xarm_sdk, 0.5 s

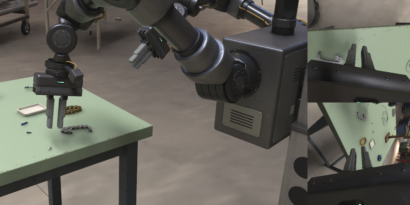R 419 209 137, 6 81 -58, 17 57 81, 14. L 343 564 65, -7 20 -98, 38 91 16, 15. Camera -474 1112 503, 62 -69 -37, -73 -68 4
right.set_servo_cartesian([419.5, 209.2, 137.1, 125.9, -6.0, 171.5])
right.set_gripper_position(110)
left.set_servo_cartesian([342.7, 563.7, 65.0, 170.9, -8.0, 158.4])
left.set_gripper_position(112)

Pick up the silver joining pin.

right.set_servo_cartesian([409.5, 258.5, 137.4, 125.8, -52.7, 145.8])
left.set_servo_cartesian([337.2, 592.8, 31.2, 179.8, -15.3, 109.2])
